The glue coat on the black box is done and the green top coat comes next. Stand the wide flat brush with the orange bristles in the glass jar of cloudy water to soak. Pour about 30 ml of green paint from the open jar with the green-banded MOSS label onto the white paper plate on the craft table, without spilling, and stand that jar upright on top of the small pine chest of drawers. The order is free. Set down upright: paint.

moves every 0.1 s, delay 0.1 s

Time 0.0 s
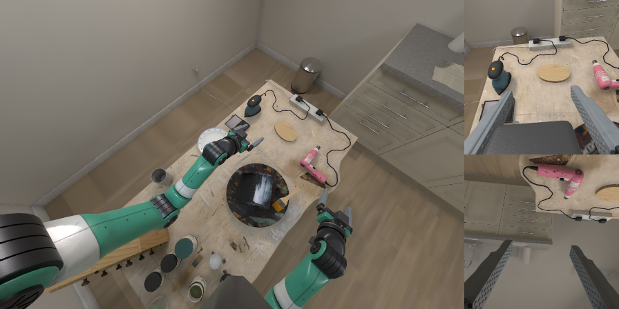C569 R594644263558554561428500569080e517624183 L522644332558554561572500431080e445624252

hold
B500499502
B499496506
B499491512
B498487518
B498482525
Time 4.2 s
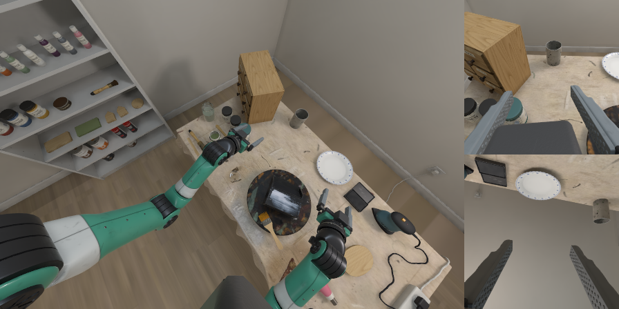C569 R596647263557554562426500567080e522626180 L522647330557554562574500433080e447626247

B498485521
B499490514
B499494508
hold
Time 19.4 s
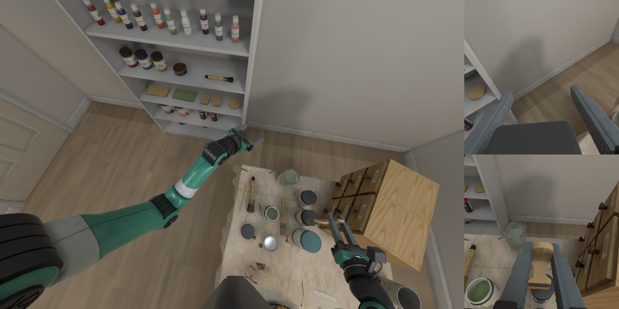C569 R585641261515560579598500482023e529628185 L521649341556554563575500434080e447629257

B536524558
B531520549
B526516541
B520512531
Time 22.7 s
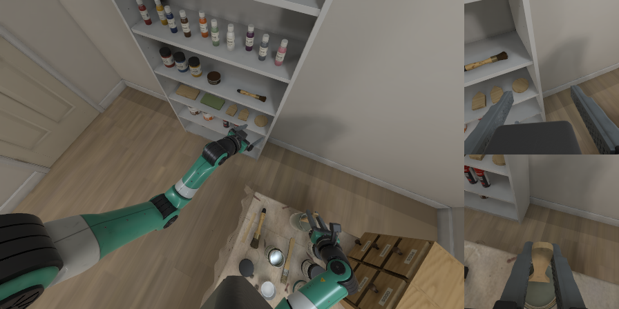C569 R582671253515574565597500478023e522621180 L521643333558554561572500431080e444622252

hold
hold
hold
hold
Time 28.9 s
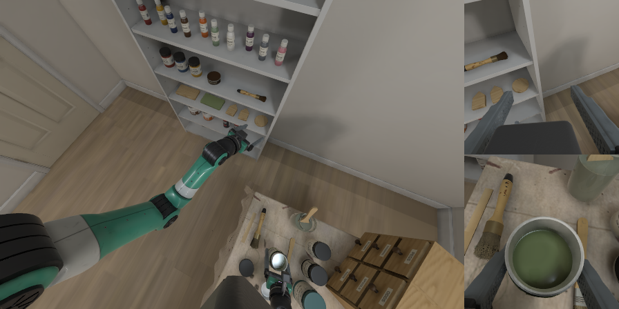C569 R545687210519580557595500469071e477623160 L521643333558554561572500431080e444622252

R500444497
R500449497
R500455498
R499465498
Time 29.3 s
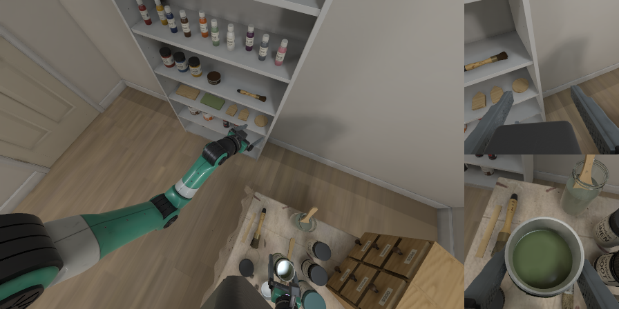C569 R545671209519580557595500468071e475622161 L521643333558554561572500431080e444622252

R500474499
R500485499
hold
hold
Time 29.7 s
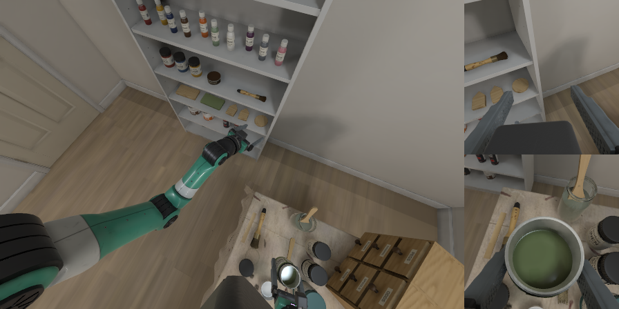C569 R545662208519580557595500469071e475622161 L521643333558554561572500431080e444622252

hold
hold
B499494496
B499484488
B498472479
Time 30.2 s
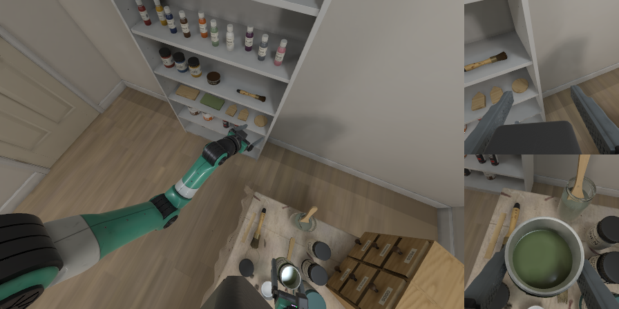C569 R546662206520580557595500468071e476622159 L524643331559554560571500430080e446622251

B498461470
B496451463
B495443457
B494437453
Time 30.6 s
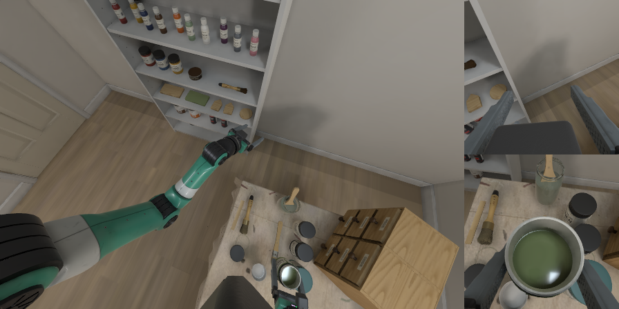C568 R553665201521579557594500466071e482625155 L533646326560554559570500428080e453625248

B494433449
B494430447
B494430447
B494432448
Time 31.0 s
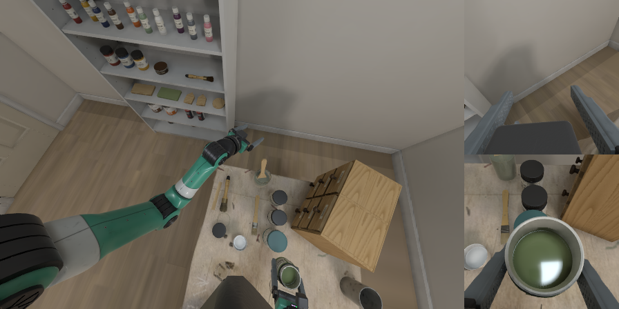C568 R550664194523579556593500463071e476625154 L534645320562554557568500426080e449624247

B494436451
B494441456
B495449462
B497458468
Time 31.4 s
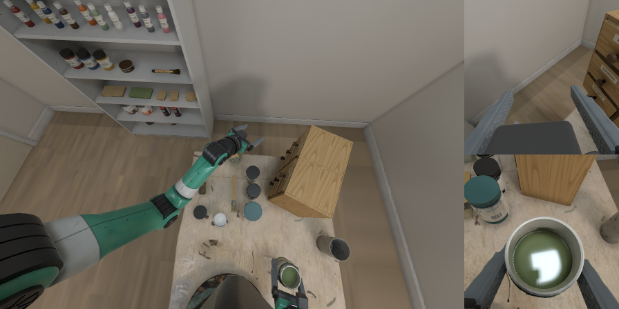C569 R547666207521579557594500466071e476627162 L527647332560554559570500429080e448626254

B498469476
B499480485
B499492493
hold
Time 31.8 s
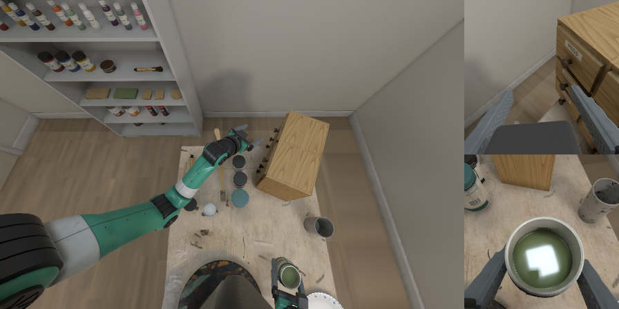C569 R551667208519579558595500469071e481628161 L527648332558554561572500431080e450627252

hold
hold
hold
hold
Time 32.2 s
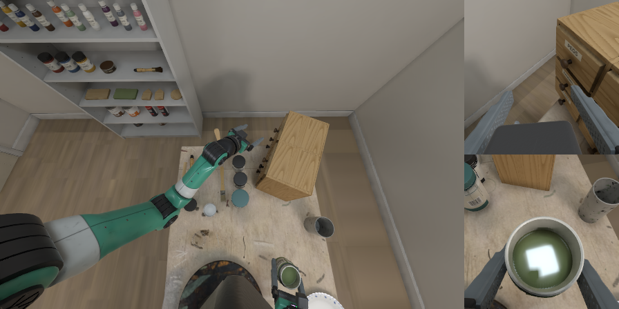C569 R550667209519580558595500469071e481628161 L526648333558554561572500431080e449627252

R505502495500503500500
R511505489500506500500
R521510479500510500500
R528513472500514500500
R535517465500517500500
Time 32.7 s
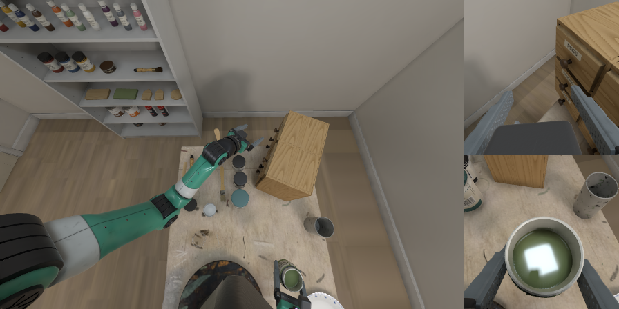C569 R556670203524579556591500460071e482628165 L526648333558554561572500431080e449627252

R539520460499520500500
R543521457499522500500
R543522456499522500500
R542521456499522500500
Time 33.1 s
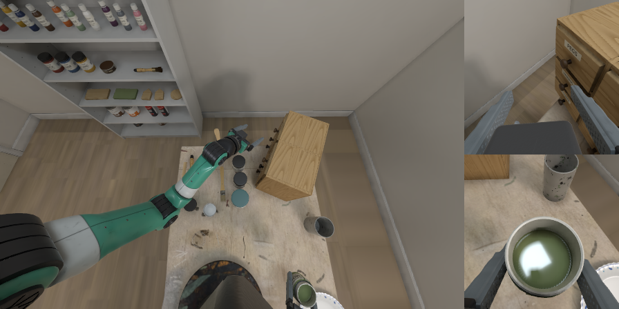C569 R569677191536579550581501441071e489630168 L526648333558554561572500431080e449627252

R540520457499521500500
R540520457499521500500
R541520457499521500500
R540520458500522500500
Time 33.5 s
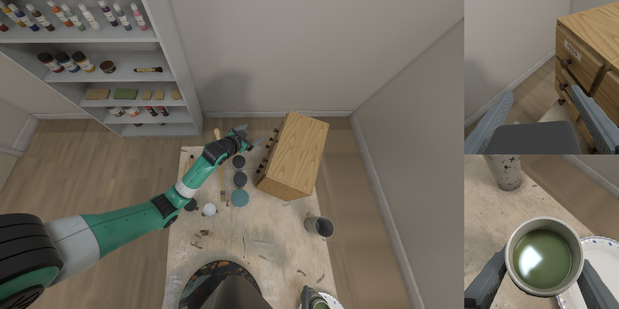C569 R583684176547579539563501423071e498631168 L526648333558554561572500431080e449627252

R536518462501521501500
R526514470504519503500
R517510479507517505500
R508507488510516507500
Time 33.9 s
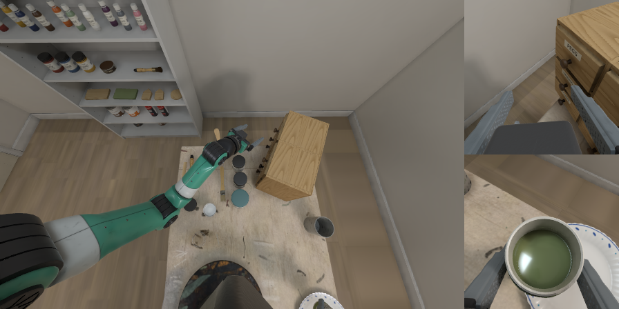C569 R595691163553579529543505410071e506631165 L526648333558554561572500431080e449627252

R502505495513515508500
R500503498514514509500
R499503498515514508500
R501503498515513507500
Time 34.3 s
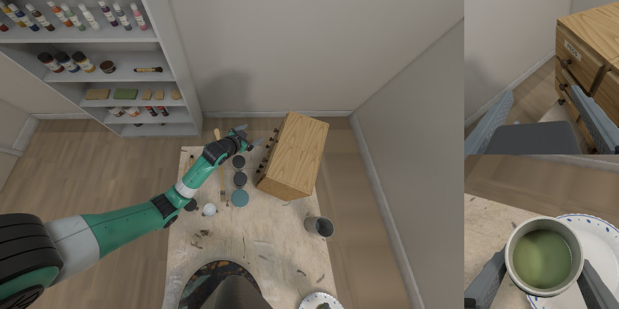C569 R596693161551580532524522406071e510631163 L526648333558554561572500431080e449627252

R500504498516513506500
R502503498516513506500
R503503498516514505500
R503503499516514505500
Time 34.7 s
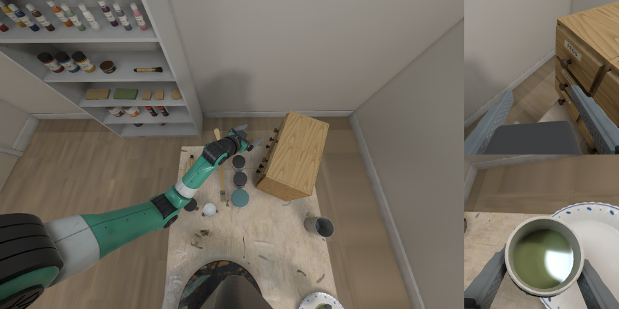C569 R596694160551576540504544410071e513631161 L526648333558554561572500431080e449627252

R504503500517514504500
R505502500516513503500
R506502501516513502500
R507502501516513502500
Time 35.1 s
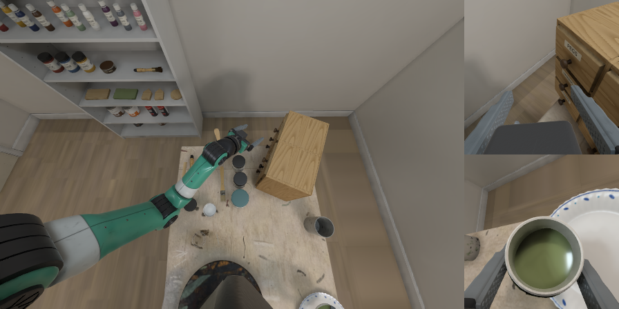C569 R598695161555570546488561422071e515630159 L526648333558554561572500431080e449627252

R507502501517514501500
R507501501517513501500
R507500501516513500500
R507499500513511499500
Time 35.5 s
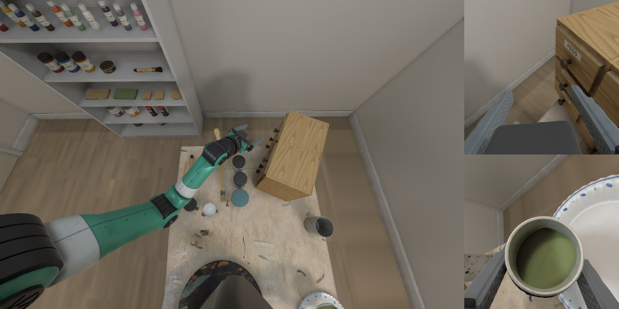C569 R600696161562560550476576439071e517630157 L526648333558554561572500431080e449627252

R506499500511509499500
R504499500509507499500
R504499500508506499500
R504500499507506499500
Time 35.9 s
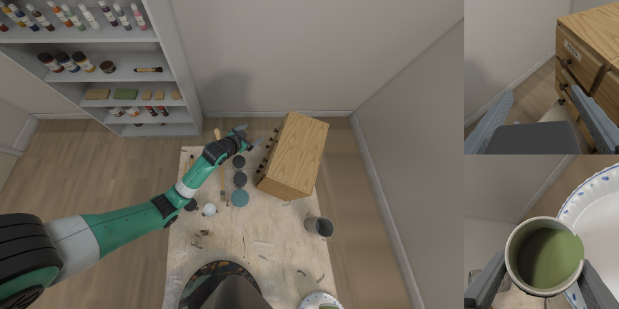C569 R602696161567554551471582450071e518630157 L526648333558554561572500431080e449627252

R504500499507506499500
R503500499506505499500
R503499499506505499500
R502499499504504499500
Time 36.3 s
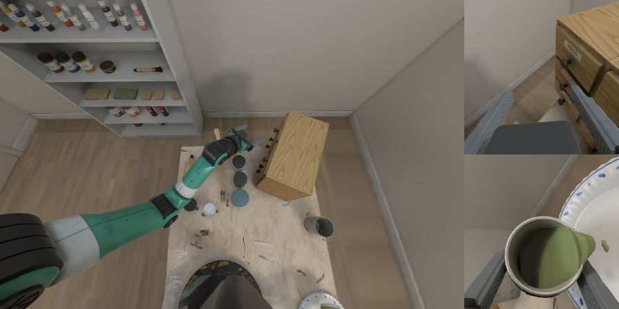C569 R603696161572548550469587460071e519629156 L526648333558554561572500431080e449627252

R502499500503503499500
hold
R500500501501500500500
hold
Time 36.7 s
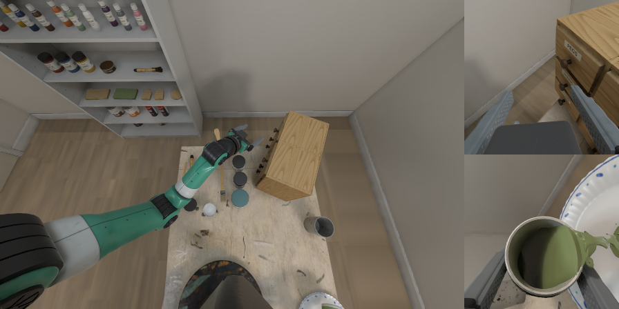C569 R604696161573547549469588463071e519629156 L526648333558554561572500431080e449627252

hold
hold
hold
hold
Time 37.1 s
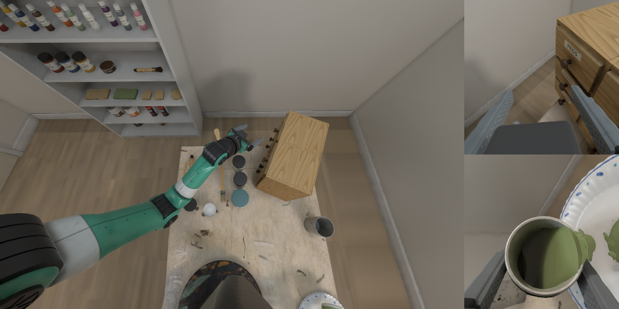C569 R604696161573547550469588464071e519629155 L526648333558554561572500431080e449627252

hold
hold
R499500500498498500500
R498500500496497500500
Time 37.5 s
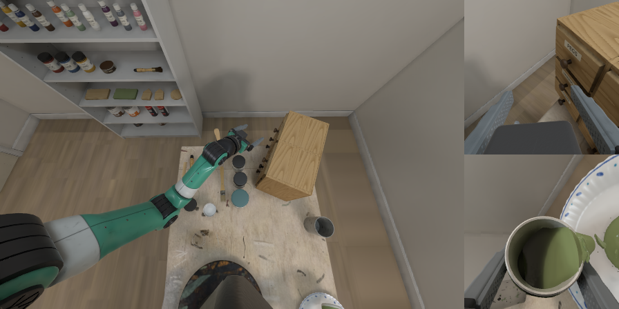C569 R604696161573547550469588463071e519629155 L526648333558554561572500431080e449627252

R497499500493494501500
R495500500491493501500
R495499500490492502500
R495500500490492501500
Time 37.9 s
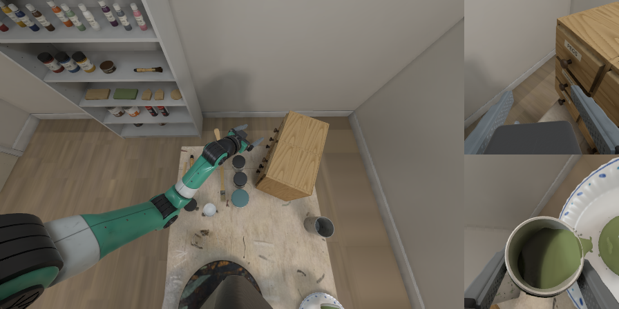C569 R602696161568553550471583452071e518630156 L526648333558554561572500431080e449627252

R495499500489491501500
R494500500488490501500
R493500499487489501500
R493500499487489501500
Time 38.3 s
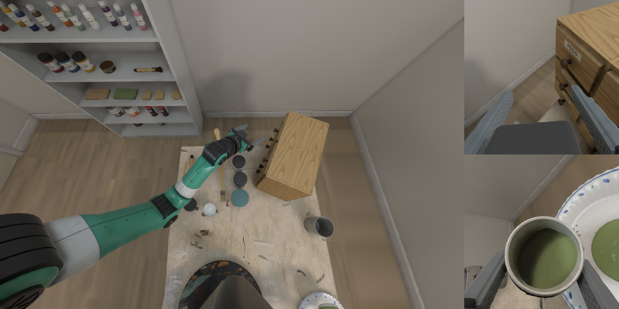C569 R600696161563560550476576440071e517630158 L526648333558554561572500431080e449627252

R494499498485488500500
R494499498484488499500
R495498499484487498500
R495497500485487497500
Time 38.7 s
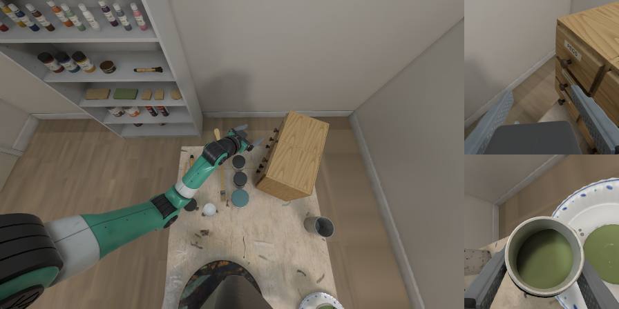C569 R598696160556569547486563424071e515630159 L526648333558554561572500431080e449627252

R496495500485487497500
R496495501484487496500
R496494501483487496500
R496493501483486495500
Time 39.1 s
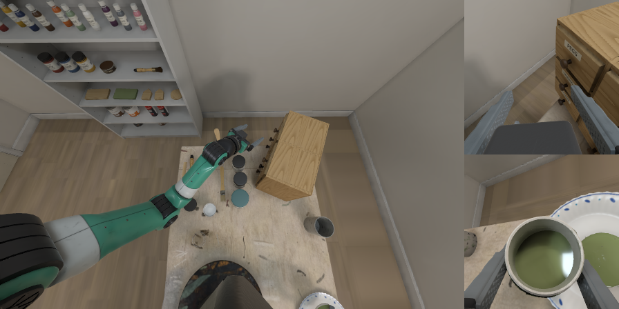C569 R597695161551575541501547412071e513631161 L526648333558554561572500431080e449627252

R498490501484486494500
R500488501484486493500
R501486502485487493500
R501485501485487492500
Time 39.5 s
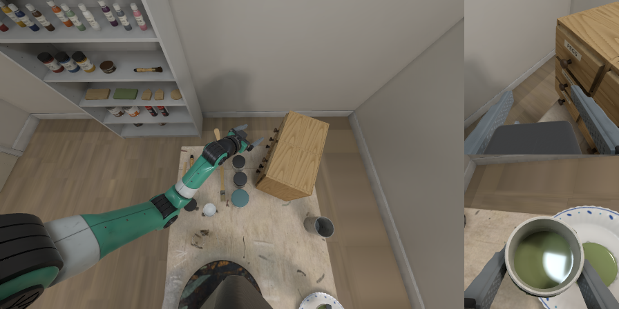C569 R596691161551579534520528406071e510631163 L526648333558554561572500431080e449627252

R502484501486487492500
R502484501486487492500
R502485501488488493500
R501488501490491495500
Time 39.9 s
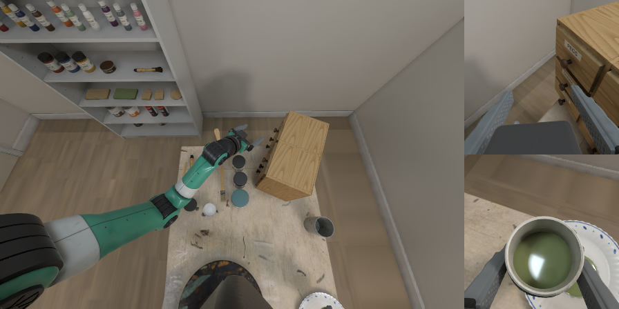C569 R597685161554580527538506408071e507631165 L526648333558554561572500431080e449627252

R501493501494494497500
hold
hold
hold
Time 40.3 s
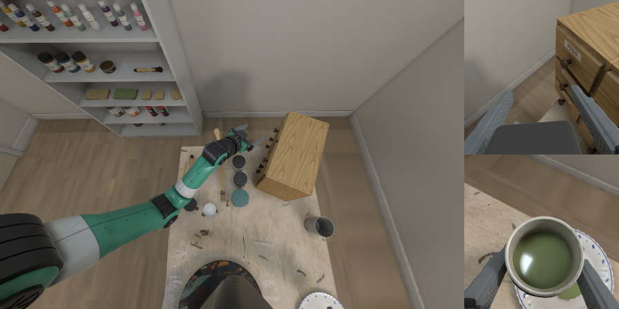C569 R597684162554580526543500410071e506631165 L526648333558554561572500431080e449627252

R498494509500498500500
R496488520500494500500
R493480537500489500500
R490474548500485500500
